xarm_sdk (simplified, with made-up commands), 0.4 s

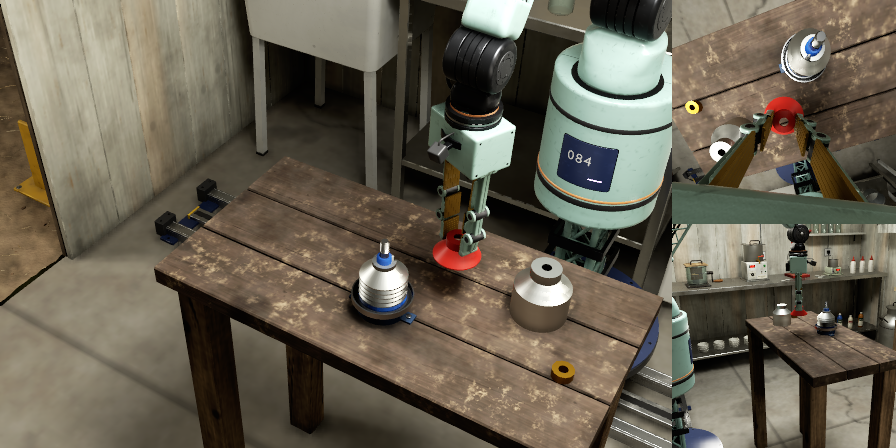R 682 -57 137, 1 0 -100, -44 -90 0, 42. Camera 1777 396 1124, -65 -42 -64, -54 84 0
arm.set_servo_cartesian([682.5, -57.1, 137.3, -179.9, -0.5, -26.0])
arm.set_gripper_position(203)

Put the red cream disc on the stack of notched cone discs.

arm.set_servo_cartesian([730.5, -95.1, 215.4, -180.0, 0.1, -26.0])
arm.set_gripper_position(159)
